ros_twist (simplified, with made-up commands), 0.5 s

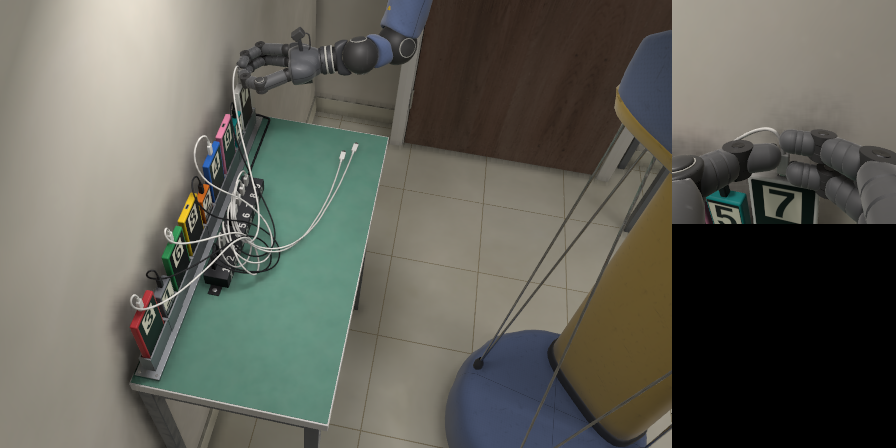R 595 -749 988, 92 -37 -17, -38 -92 -9, 1, tips 0 -14 159, 15 5 160, -15 13 160. Base. Camera 896 324 1889, -28 -54 -79, -91 41 4

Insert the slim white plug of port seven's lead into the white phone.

twist: {linear: {x: 0.001, y: 0.000, z: -0.009}, angular: {x: 0.01, y: 0.02, z: 0.00}}
gripper: {position: 0.000}
thumb: {thumb_x: 0.000, thumb_y: 0.004, thumb_z: -0.002}
index: {index_x: 0.000, index_y: -0.005, index_z: -0.003}
middle: {middle_x: 0.000, middle_y: -0.004, middle_z: -0.002}
cmd_vel: {linear: {x: 0.000, y: 0.000}, angular: {z: 0.000}}
